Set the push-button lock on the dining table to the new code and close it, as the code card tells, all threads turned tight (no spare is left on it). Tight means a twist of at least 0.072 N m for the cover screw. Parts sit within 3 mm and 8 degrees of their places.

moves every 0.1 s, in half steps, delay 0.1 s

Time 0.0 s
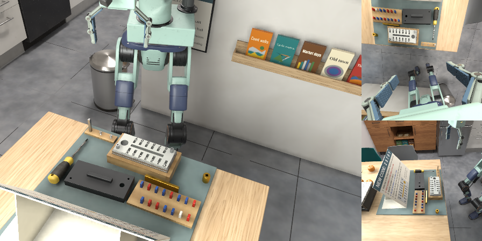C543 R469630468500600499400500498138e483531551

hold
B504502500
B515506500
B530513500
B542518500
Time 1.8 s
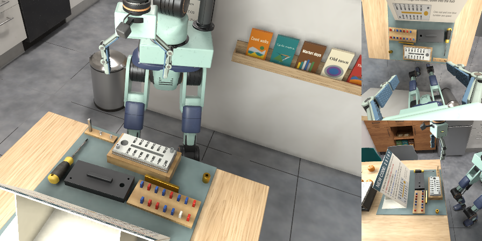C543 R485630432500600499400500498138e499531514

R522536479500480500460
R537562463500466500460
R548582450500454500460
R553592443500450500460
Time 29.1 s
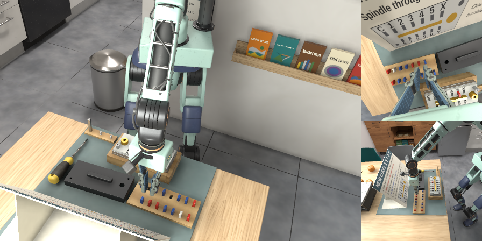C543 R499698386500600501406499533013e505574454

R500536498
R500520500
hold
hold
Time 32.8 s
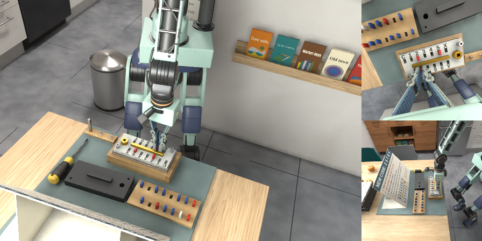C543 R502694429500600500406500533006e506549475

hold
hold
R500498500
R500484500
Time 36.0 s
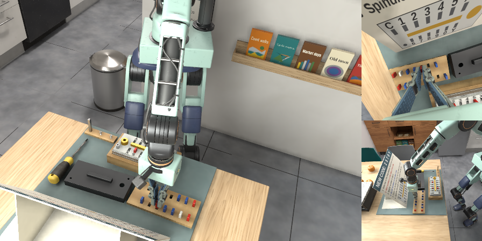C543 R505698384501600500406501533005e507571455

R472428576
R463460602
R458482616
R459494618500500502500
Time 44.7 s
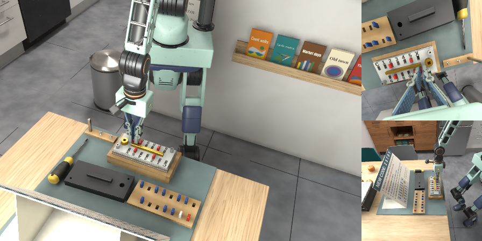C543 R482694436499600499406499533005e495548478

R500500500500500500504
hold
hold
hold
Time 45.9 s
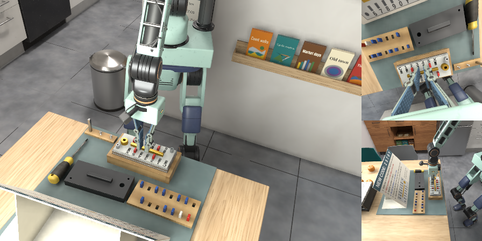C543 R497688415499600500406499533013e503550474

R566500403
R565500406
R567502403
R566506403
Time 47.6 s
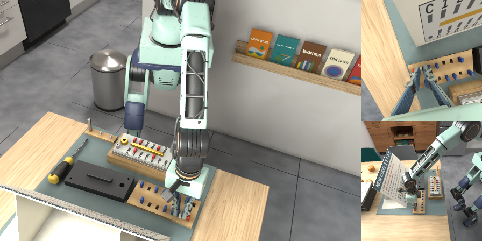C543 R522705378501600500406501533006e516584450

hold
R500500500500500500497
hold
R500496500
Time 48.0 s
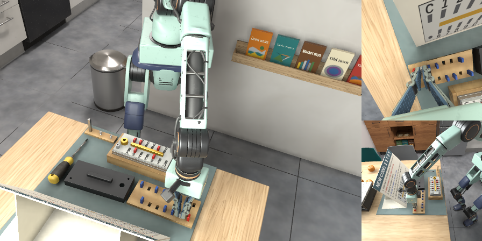C543 R522705378501600500406501533006e516584450

R500480500
R498458502
R493436522
R484428549
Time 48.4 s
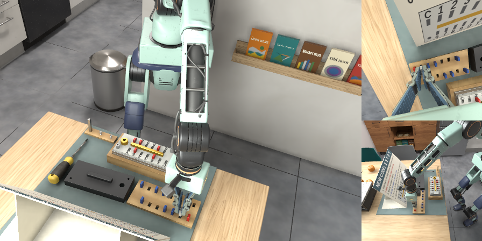C543 R522696379501600500406501533005e516577453

R472442578
R465470600
R463490611502500502500
R464498606
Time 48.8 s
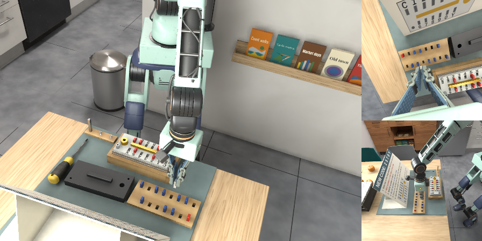C543 R515688399500600499406501533005e513559465

R469500591
R475502573
R484504549
R490506529
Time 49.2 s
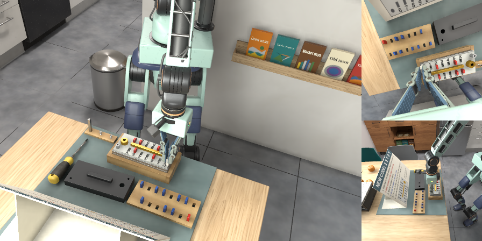C543 R510688415500600499406500533005e510551473

R496504511
R499502504
hold
hold
R500508500
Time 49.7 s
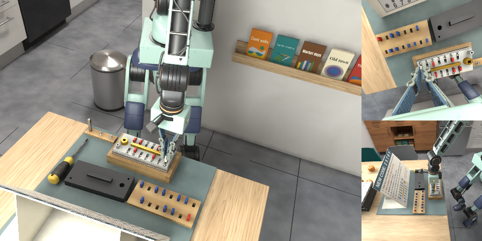C543 R509689417500600500406500533005e510551473

R502514500
R502524500
R500528500500500498500
R500520500
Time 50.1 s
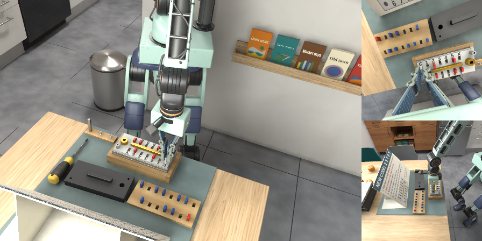C543 R509693417500600500406500533005e510554470

hold
hold
hold
hold
R500500500500500500504
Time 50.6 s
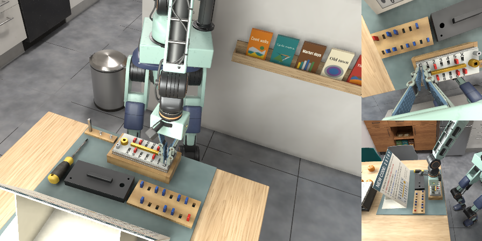C543 R509694417501600500406501533005e510554470

hold
hold
hold
R500490500
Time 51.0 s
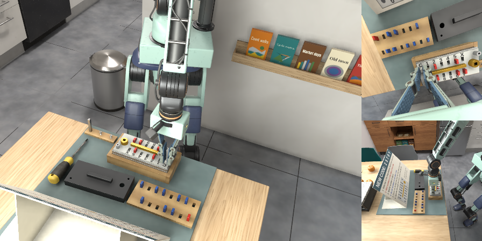C543 R509694417501600500406501533010e510554470

R500474500
R494468481
R484478448
R477504423500500502503
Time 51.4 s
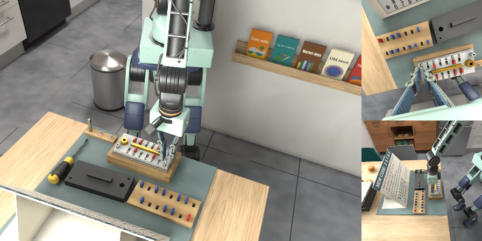C543 R508689412501600500406501533010e509553470

R475532413
R480552431
R487564460
R497556484
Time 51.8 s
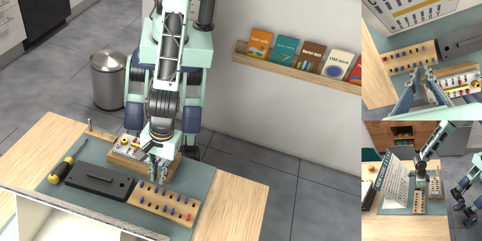C543 R503699397500600501406500533013e507566459

R499538496
R500522500
hold
hold
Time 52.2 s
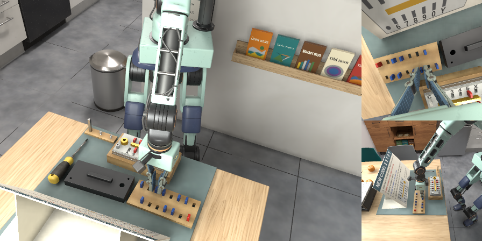C543 R503705397500600500406500533013e507569456

hold
hold
R500500500500500500494
hold
hold
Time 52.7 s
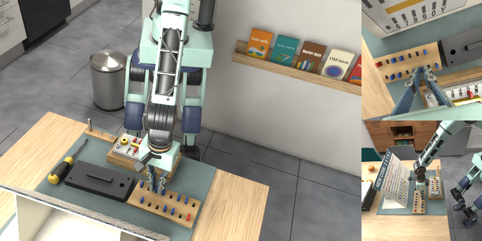C543 R503704397500600500406500533006e507569457

hold
R500492500500500500497
R500476500
R499452506
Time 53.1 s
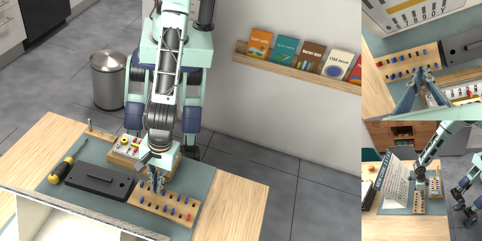C543 R503702397500600500406500533006e507568457

R500430520
R501432543
R501452569
R501476578
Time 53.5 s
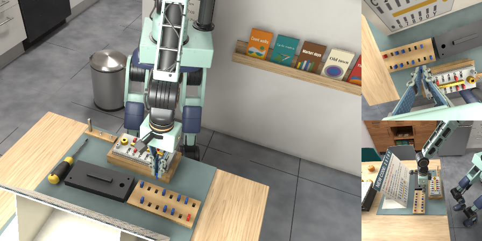C543 R504689406500600499406500533005e507556468

R503492569
R503502551502500500500
R501506531
R499506515
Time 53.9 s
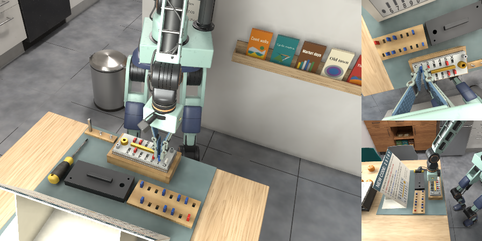C543 R504689417500600499406500533005e507550474

hold
hold
hold
R500508500
R500514500
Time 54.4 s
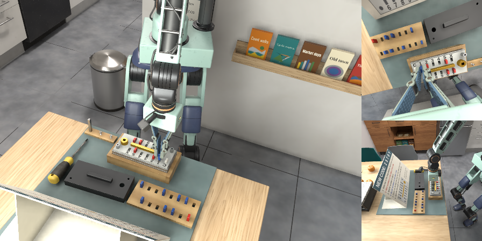C543 R504689418500600500406500533005e507551473

R500524500
R500528500
R500518500
R500506500
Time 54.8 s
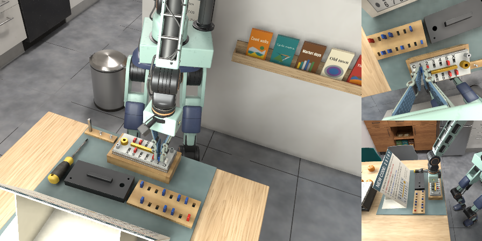C543 R504694418500600500406500533005e507553470

hold
hold
R500500500500500500504
hold
hold
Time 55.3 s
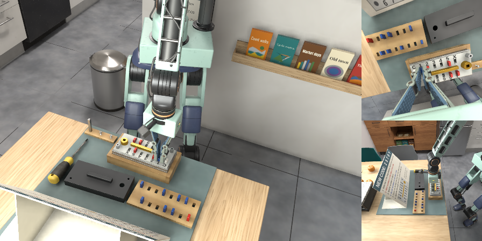C543 R504694418500600500406500533009e507553470

hold
R500490500
R500470500
R488462484
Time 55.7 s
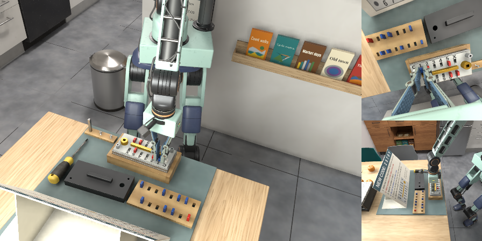C543 R504693418500600500406500533010e507552472

R470472456
R452500431500500500503
R446532422
R457556438
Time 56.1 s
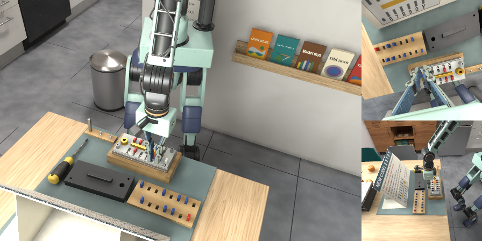C543 R497690408500600500406500533012e503557466

R476568464500500500500
R493560489
R500544498
R500524500
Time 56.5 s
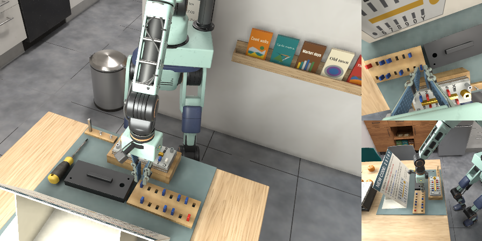C543 R492703401500600501406500533013e500567458

hold
hold
hold
R500500500500500500494
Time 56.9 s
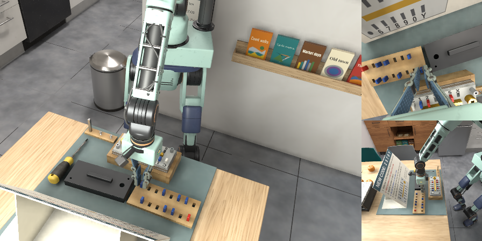C543 R492704401500600500406500533013e500568458

hold
hold
R500500502500500500497
hold
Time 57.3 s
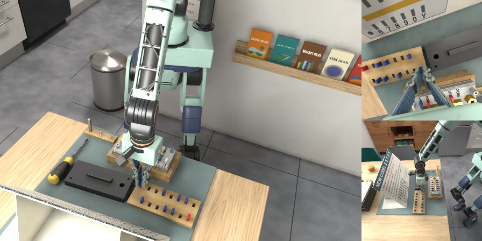C543 R492704401500600500406500533006e500567458

hold
R502492500
R500476500
R499454506
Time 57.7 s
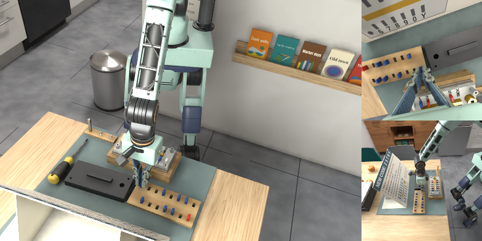C543 R492703401500600500406500533005e500566459

R502432518
R505432540
R507450568
R507476576500500500500
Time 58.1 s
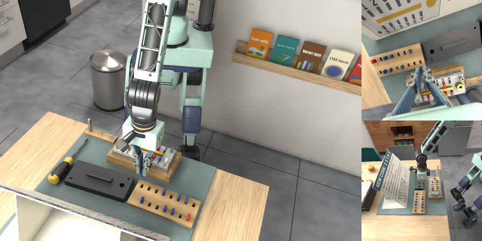C543 R493690407500600500406500533005e501554469

R505492569
R505502550
R503506532
R501506514500500502500
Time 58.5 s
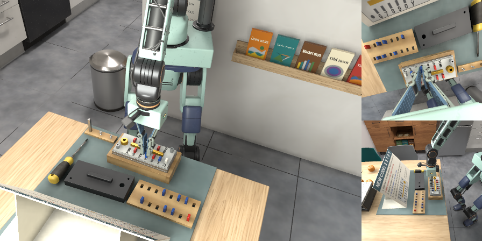C543 R494689420500600499406500533005e502549475

hold
hold
hold
R500506500502500498500
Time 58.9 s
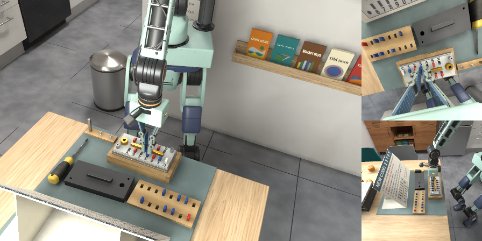C543 R494689422499600499406500533005e502549475

R500514500
R500522500
R500526500
R500520500
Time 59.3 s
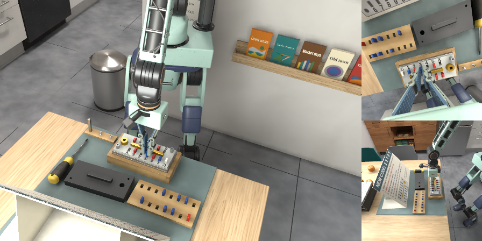C543 R494693422500600500406500533005e501552472

hold
hold
R500502500500500500504
hold
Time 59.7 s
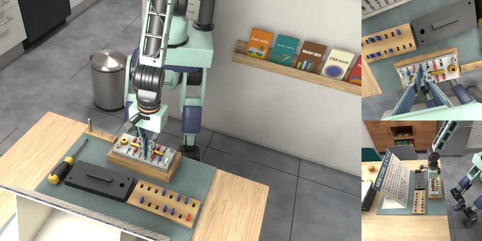C543 R494694422500600500406500533005e501552472

hold
hold
R500496500
R500482498
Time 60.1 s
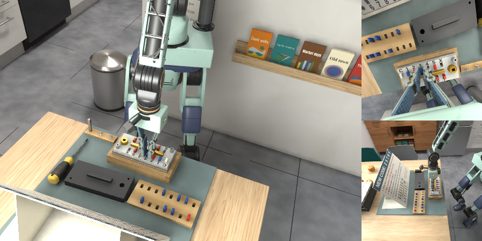C543 R494695422500600500406501533010e501552472

R503470495
R516472472
R532484444500500500503
R546496422
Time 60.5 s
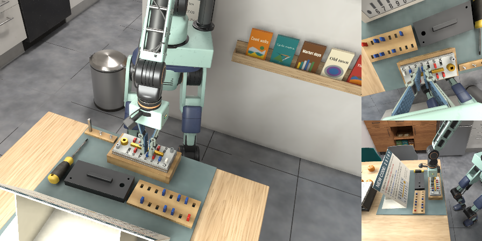C543 R496689417501600500406501533010e504552472

R550508413
R548528413
R543548427
R527556455498500500500
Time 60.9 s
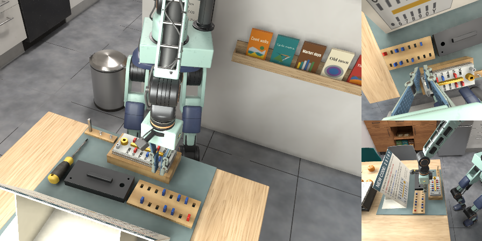C543 R508695398500600501406500533013e509563461

R512556479
R501544496
R500528500
R500512500
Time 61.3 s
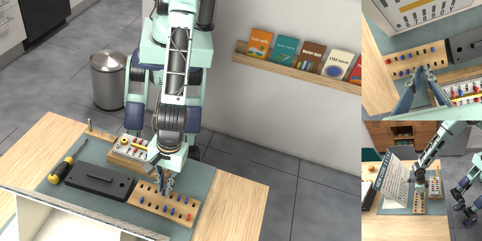C543 R509704395500600500406500533013e510570456

hold
hold
hold
R500500502500500500494
hold
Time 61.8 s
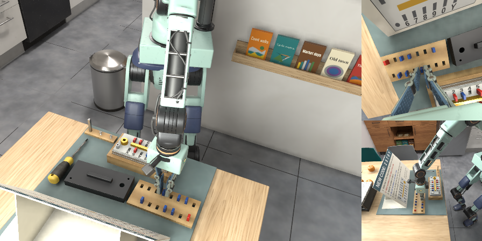C543 R509704395500600500406500533013e510570456

R500500500
hold
R500490500500500500497
R500472500
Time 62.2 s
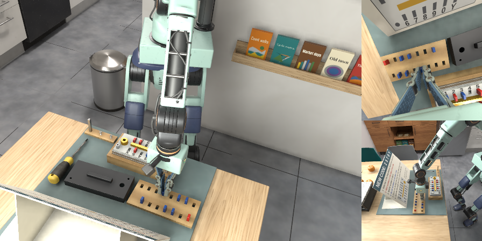C543 R509704395500600500406500533006e510570456

R495446505
R485420518
R470416541
R452438568
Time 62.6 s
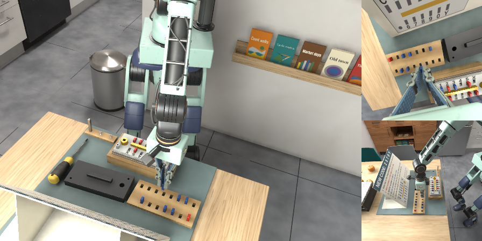C543 R507691398500600499406500533005e508559465

R439468585
R436486588502500500500
R444502578
R455514563
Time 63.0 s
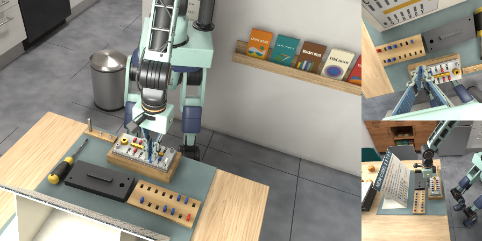C543 R495684415500600499406501533005e502549476

R471522543
R484522522502500500500
R495518505
R500508500
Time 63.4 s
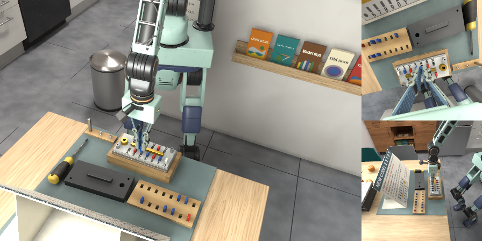C543 R489689423501600500406501533005e499549476

hold
hold
hold
R500506500500500502500
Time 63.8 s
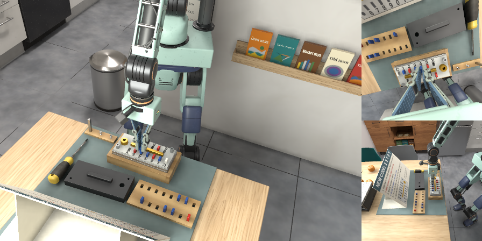C543 R489689423501600500406501533005e499549475

R500514500
R500524500
R500528498498500500500
R500518498
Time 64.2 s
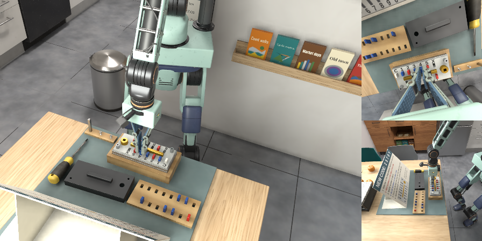C543 R489694423500600500406500533005e499551473

R500506498
hold
hold
R500500498500500500504
hold
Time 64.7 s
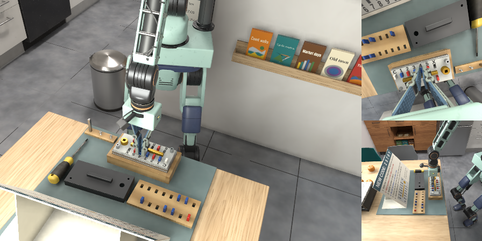C543 R489694423500600499406500533008e499552472

hold
R500500502
R500490502
R500472500
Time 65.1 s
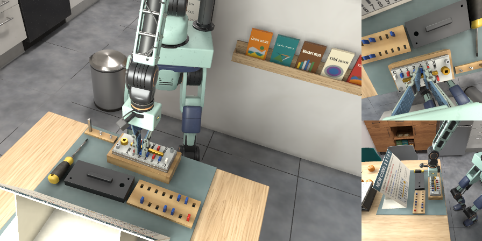C543 R489694423500600500406500533010e499551473

R503464479
R508472443
R512488407502500500503
R514500388
